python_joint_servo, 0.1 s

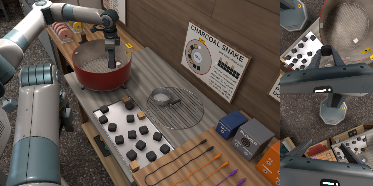R joints 113 26 -76 123 -59 98 -78, 380 -80 442, 0 0 -100, 0 100 0, 128. L joints 114 84 -111 104 94 -93 20, 459 565 263, 0 -1 -100, -1 100 -1, 43. Torso joints 677. Base. Camera 578 -454 1034, 3 72 -70, 100 -1 3
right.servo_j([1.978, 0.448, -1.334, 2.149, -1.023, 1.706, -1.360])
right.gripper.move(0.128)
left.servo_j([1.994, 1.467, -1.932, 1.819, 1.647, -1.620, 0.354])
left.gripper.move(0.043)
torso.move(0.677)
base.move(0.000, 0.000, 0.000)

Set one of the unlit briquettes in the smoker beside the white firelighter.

left.servo_j([1.970, 1.519, -1.913, 1.672, 1.606, -1.635, -0.008])
left.gripper.move(0.034)
